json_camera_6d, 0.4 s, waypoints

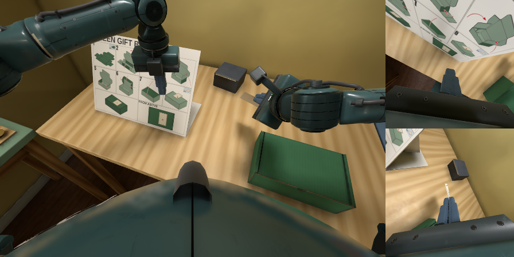R 185 -82 469, -3 -24 97, 46 -86 -20, 0. L -90 -115 499, -1 62 78, 100 1 0, 0. Base. Head 0 52. Camera 526, 0 -62 -79
{"right": {"position": [0.185, -0.082, 0.469], "rotation": [-0.887, -0.439, -0.142, 0.460, -0.865, -0.202], "gripper": 0.000}, "left": {"position": [-0.090, -0.115, 0.499], "rotation": [0.006, -0.784, 0.620, 1.000, 0.008, 0.001], "gripper": 0.000}, "base": [0.000, 0.000, 0.000], "head": [-0.001, 0.908]}

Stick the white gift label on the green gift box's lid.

{"right": {"position": [0.173, -0.106, 0.496], "rotation": [-0.955, -0.028, -0.297, 0.160, -0.888, -0.430], "gripper": 0.000}, "left": {"position": [-0.090, -0.115, 0.499], "rotation": [0.005, -0.784, 0.621, 1.000, 0.005, -0.001], "gripper": 0.000}, "base": [0.000, 0.000, 0.000], "head": [0.000, 0.906]}
